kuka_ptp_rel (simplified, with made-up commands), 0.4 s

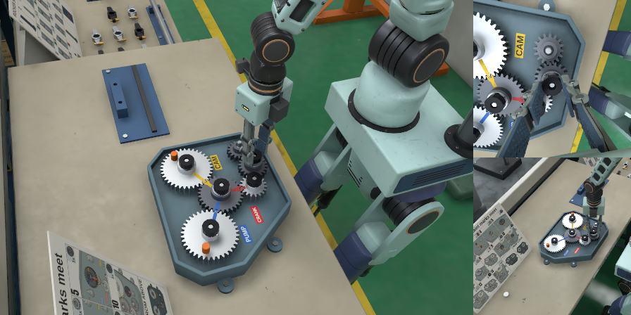R joints -12 9 -19 146 6 26 -127, 298 -32 101, 0 -1 -100, -91 -42 0, 31. Torso joints 405. Base. Camera 605 551 828, -27 -60 -75, -94 34 7

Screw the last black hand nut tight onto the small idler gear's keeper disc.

GRIP(46.2)
